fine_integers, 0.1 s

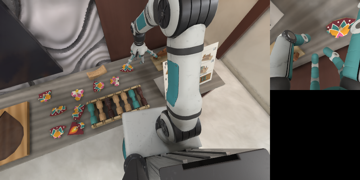R 562 57 165, 1 -4 -100, 97 23 -1, 41, tips 0 -29 147, 112 -36 130, 17 23 147, -17 23 147, -112 -37 129. Base. Camera 3 177 844, 43 -7 -90, -16 -99 0
56237,5730,16537,19293,24386,-491,4103,0,-2854,14660,11158,-3635,13036,1650,2311,14659,-1669,2323,14681,-11236,-3693,12916,0,0,0

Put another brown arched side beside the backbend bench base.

58427,745,16875,19252,24439,-442,4087,0,-2837,14655,11354,-3694,12837,1636,2307,14663,-1656,2319,14685,-11185,-3632,12983,-1,-15,-1
